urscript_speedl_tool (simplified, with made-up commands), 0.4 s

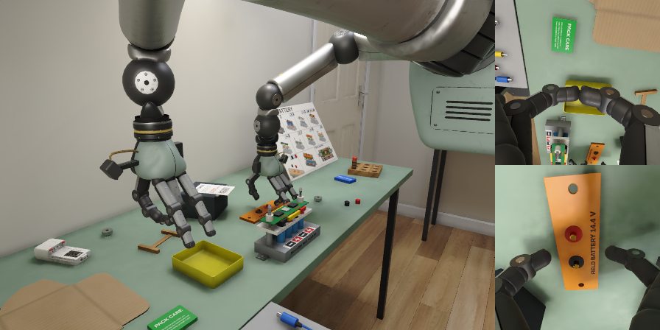R 55 391 987, 0 100 1, 77 0 -63, 57, tips 0 -38 135, 23 102 130, 0 37 137, -23 102 129. L -148 253 538, 1 100 -1, -80 1 60, 0, tips 0 10 128, 23 -91 138, 0 -4 130, -23 -91 138. Base. Camera 428, 0 27 96, 100 1 0

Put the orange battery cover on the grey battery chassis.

right: speedl(in_tool([-0.003, -0.002, 0.056, 0.00, 0.00, 0.00]), a=5)
right: rq_move(138)
right: set_thumb([0.000, 0.000, 0.000])
right: set_index([0.000, 0.000, 0.000])
right: set_middle([0.000, 0.000, 0.000])
right: set_ring([0.000, 0.000, 0.000])
left: speedl(in_tool([0.000, 0.000, 0.000, 0.00, 0.00, 0.00]), a=5)
left: rq_move(255)
left: set_thumb([0.000, 0.000, 0.000])
left: set_index([0.000, 0.000, 0.000])
left: set_middle([0.000, 0.000, 0.000])
left: set_ring([0.000, 0.000, 0.000])
set_base([0.000, 0.000, 0.000])
